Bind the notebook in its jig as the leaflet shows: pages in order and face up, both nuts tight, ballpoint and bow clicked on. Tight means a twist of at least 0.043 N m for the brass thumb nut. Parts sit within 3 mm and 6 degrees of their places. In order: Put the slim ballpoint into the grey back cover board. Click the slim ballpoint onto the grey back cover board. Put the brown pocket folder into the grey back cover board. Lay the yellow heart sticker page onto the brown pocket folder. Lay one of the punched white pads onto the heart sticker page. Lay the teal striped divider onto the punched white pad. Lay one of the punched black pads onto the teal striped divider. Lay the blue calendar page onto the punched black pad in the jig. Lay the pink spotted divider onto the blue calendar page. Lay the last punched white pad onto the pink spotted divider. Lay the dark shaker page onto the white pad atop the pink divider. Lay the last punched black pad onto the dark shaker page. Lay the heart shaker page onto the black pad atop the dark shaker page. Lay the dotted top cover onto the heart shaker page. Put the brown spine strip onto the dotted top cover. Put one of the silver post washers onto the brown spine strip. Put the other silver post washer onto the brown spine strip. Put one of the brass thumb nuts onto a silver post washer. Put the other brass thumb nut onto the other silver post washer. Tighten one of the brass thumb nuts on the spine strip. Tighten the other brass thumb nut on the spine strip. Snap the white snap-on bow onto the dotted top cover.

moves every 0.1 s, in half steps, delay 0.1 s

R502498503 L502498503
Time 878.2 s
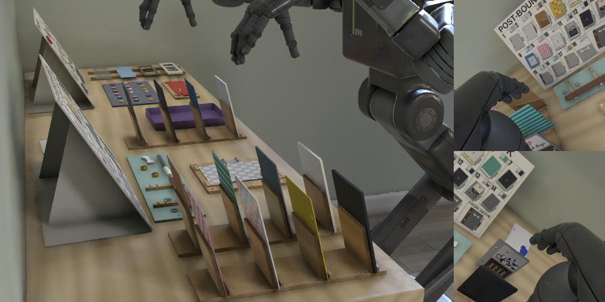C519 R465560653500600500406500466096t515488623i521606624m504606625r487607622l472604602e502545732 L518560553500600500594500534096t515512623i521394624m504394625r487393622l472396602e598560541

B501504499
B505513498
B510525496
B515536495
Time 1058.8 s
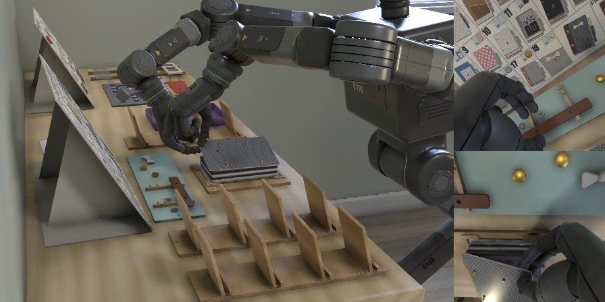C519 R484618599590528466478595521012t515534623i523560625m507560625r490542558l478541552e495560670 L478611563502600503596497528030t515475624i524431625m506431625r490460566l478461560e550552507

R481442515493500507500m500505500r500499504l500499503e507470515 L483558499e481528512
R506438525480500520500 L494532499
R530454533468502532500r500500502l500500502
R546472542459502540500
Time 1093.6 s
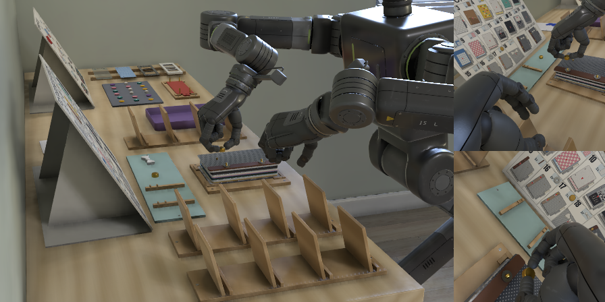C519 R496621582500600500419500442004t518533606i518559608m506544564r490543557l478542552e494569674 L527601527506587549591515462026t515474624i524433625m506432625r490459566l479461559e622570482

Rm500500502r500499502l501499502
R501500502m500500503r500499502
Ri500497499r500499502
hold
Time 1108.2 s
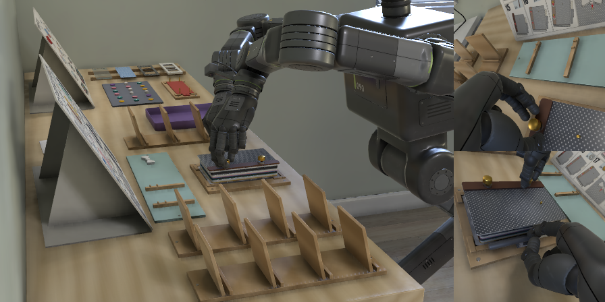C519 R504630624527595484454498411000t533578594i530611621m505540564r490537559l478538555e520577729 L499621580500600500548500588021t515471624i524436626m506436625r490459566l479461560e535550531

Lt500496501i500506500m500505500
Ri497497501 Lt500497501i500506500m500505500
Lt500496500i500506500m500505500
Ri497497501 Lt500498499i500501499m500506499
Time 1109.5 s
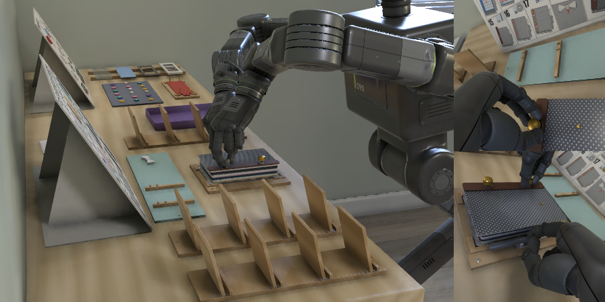C519 R505630624527595483454497411000t532578594i529610622m505540564r490537559l478538555e520577729 L499621580500600500576500565008t515466625i524444626m507443625r490460560l479460555e540548522

L503498498503616501500t501487496i498507498m499505498r500499497l500499498
Ri497497501 L503498498503618501500t501485495i498508497m499506497l500499498e573506410
L502498499500616500500
L502498499500602500500r500499499l500499499e551490453
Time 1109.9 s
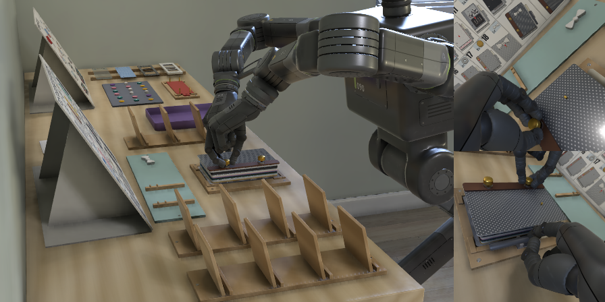C519 R505630624527595483454498411000t532578594i529610621m505540564r490537559l478538555e520577729 L499621580500600500600499492007t515465624i524443626m506443625r490459557l478459552e553549506

L502498499503586501500i498509497
L502498499503576501500r500499499
L502498499502570499500
Ri497496501 L502498499500568500500e501514494
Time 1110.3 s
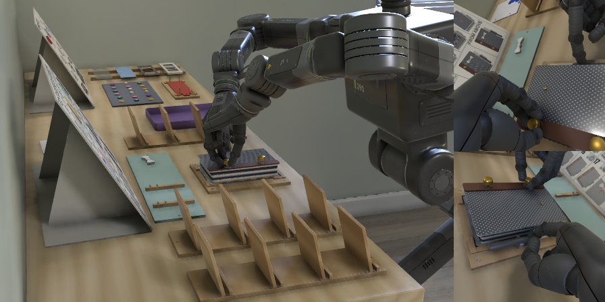C519 R505630624527595483454497411000t532578594i529610621m505540564r490537559l478538555e520577729 L499622580500600499579500438007t515465624i524443626m506443625r490458556l478458551e558548501

L502498499500568500500e497528492
L502498499501570502500
L502498499501576502500
L502498499500584500500e472564508
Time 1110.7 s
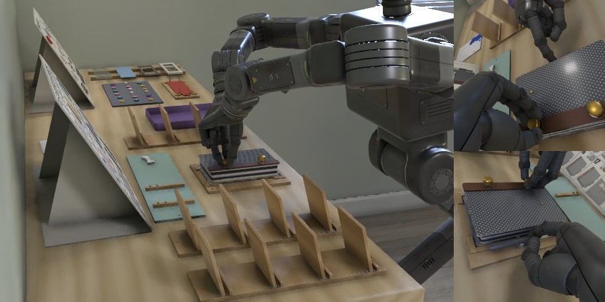C519 R505630624527595484454498411000t532578594i529610621m505540564r490537559l478538555e520577729 L499622579500600500543500410007t515465624i524443626m506443625r490458556l478458551e556556500

L502498499500594500500
L503498501500606500500e445542547
L503496501500614500500
L503496501500616500500e432518579
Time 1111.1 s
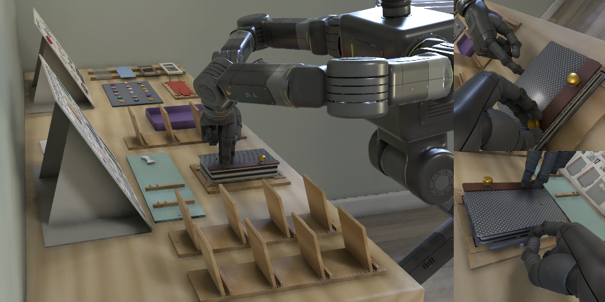C519 R505630624527595484454498411000t532578594i529610621m505540564r490537559l478538555e520577729 L499621579500600500480500402007t515465624i524443626m506443625r490458556l478458551e546565508

L503498501500618500500
L502498499500618500500e439502594
Ri497495502 L502498499498608501500
L502496499498590501500
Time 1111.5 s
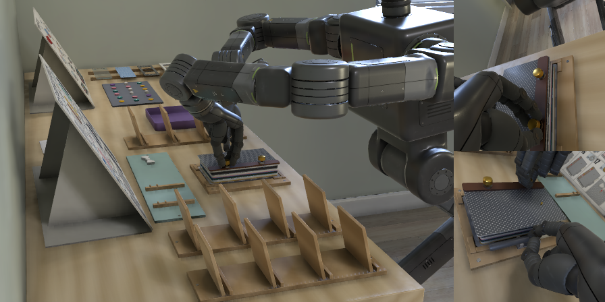C519 R505630624527595484455498411000t532578594i529610621m505540564r490537559l478538555e520577729 L499622580500600501417501445007t515465624i524444626m506443625r490458556l478458551e535567524

L503496501498562501500
L502496499498532501500
hold
L503498498
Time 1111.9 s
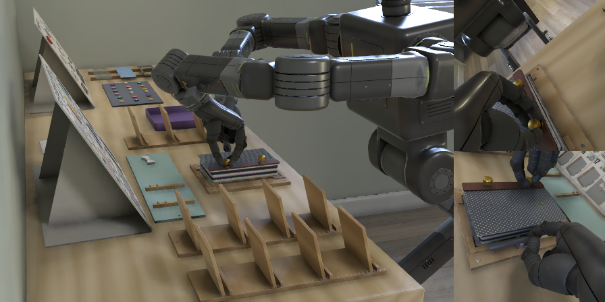C519 R504630624527595484454498411000t532578594i529610621m505540564r490537559l478538555e520577729 L499621580500600501402501478007t515465624i524444626m506444625r490458556l478458551e532567530

hold
Ri496495502
Lt502489497i498507498m500504499
L502498499500496500500t501496499i499502499m500501499
Ri496494502 L502498499500490500500t500501500i500499500m500499500
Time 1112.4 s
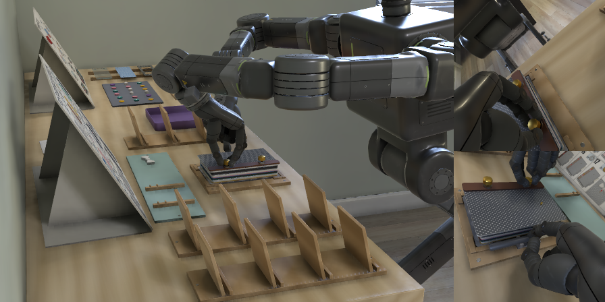C519 R505630624527595484454498411000t532578594i529610621m505540564r490537559l478538555e520577729 L499621580500600500402500478007t515466624i524444626m506443625r490458556l478458551e532567530

L501498497500474500500t500501500i500499500m500499500e506496484
L501498497500456500500t500501500i500498500m500498500
Ri496494503 L501498497500426500500t500502500i500498500m500498500
L502498499500400500500t500505499i500493499m500494499r500501501l500501501e543500423
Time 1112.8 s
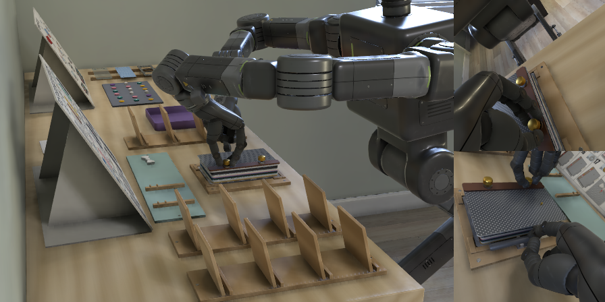C519 R505630624527595483454497411000t532578594i529610621m505540564r490537559l478538555e520577729 L499621580500600500409500458012t515468625i524441626m506441625r490458556l478458551e535567525

L503498498500386500500t500504500i500493499m500494500r500503503l500500503
R503504501i497496502 L503498498501384502500t500502500i500495500m500496501r500501506l500501504e564486411
Ri497495502 L502498499501382502500r500501505l501503504
L502496499501382502500i499500500l501502504e571468426
